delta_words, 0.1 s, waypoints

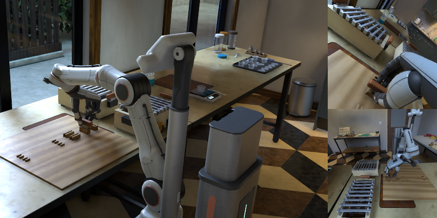R -296 795 1763, 4 100 6, 57 -7 82, 24, tips 22 44 177, 33 89 178, 9 90 178, -14 57 94, -30 55 84. Base. Camera 867, 3 38 93, 100 -8 0

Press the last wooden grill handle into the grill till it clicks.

R right 0 tipaway 0 close 9t500506500i500495500m500495500r500500499l500500500
